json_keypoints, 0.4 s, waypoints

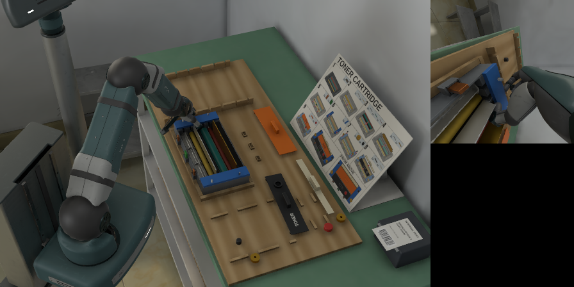R 39 650 57, 47 35 -81, -69 72 -9, 19, tips 17 22 107, 17 69 108, 6 44 63. Base. Camera 674 -641 1386, -29 65 -71, 92 40 0
{"arm": {"points": [-16.5, 607.2, 154.8, 53.0, 635.5, 59.1, 25.9, 663.7, 55.8], "thumb": [17.5, 22.2, 107.5], "index": [17.0, 69.0, 108.0], "middle": [6.5, 44.1, 62.7]}, "base": [0.0, 0.0, 0.000]}

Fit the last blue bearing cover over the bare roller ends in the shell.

{"arm": {"points": [-16.6, 607.4, 153.6, 55.7, 633.0, 58.3, 22.8, 667.2, 54.5], "thumb": [16.3, 17.6, 106.4], "index": [16.0, 76.4, 108.0], "middle": [6.5, 43.3, 70.1]}, "base": [0.0, 0.0, 0.001]}
